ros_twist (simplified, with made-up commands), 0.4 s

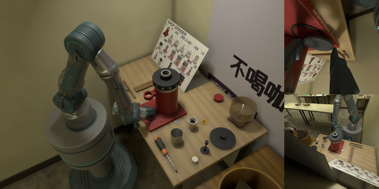R 346 -54 58, 29 66 -69, -86 50 12, 76. Base. Camera 206 -814 980, 15 67 -73, 94 -32 -10

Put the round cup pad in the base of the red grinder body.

twist: {linear: {x: 0.039, y: -0.018, z: -0.010}, angular: {x: -0.01, y: -0.01, z: -0.17}}
gripper: {position: 0.072}
cmd_vel: {linear: {x: 0.000, y: 0.000}, angular: {z: 0.000}}
